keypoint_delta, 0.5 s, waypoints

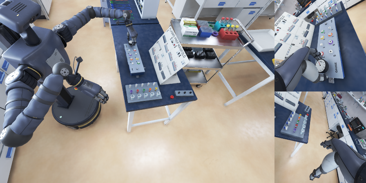R -170 629 333, 0 100 0, 98 0 -20, 96, tips 15 -12 123, 21 106 124, 4 106 125, -13 107 122, -28 104 102. L 13 773 989, -1 100 0, -61 -1 79, 56, tips 16 -11 125, 24 -81 125, 7 -81 125, -10 -41 61, -22 -40 55. Base. Camera 1663, 8 86 51, 100 -9 0

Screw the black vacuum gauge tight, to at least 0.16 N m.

R500500500500500499500500499 L500500500466500441534500559t500500500i500500500m500500500r500500504l500500503 B500500500
